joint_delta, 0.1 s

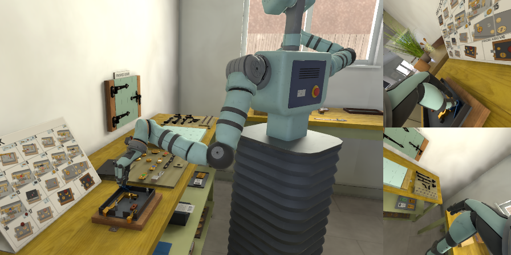R joints -13 98 42 114 122 -94 55, 366 -424 415, 0 0 -100, 100 0 0, 81, tips 13 -10 103, 18 89 104, 3 90 105. L joints -15 27 32 106 30 -128 127, 155 637 53, -8 15 -99, 46 -87 -16, 0, tips 13 -31 105, 14 -48 105, 5 -36 62. Torso joints 390. Base. Camera -632 953 478, 77 -59 -27, -60 -80 2

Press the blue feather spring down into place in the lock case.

L505505490484490510503501t500500500i500500500m500500500 B500500500
